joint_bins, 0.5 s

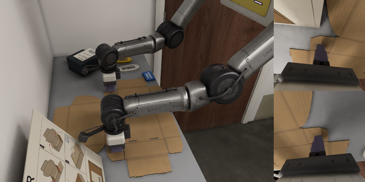R joints 32 0 -16 65 9 -96 26, 581 -147 32, 0 0 -100, -19 -98 0, 0. L joints 46 2 -21 42 16 -85 1, 645 180 32, 0 1 -100, -19 -98 -1, 0. Torso joints 546. Base. Camera 743 689 686, -25 -74 -62, -94 33 -1

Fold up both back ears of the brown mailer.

128 127 128 114 127 141 127 1 132 125 128 106 127 145 125 1 128 128 128 128
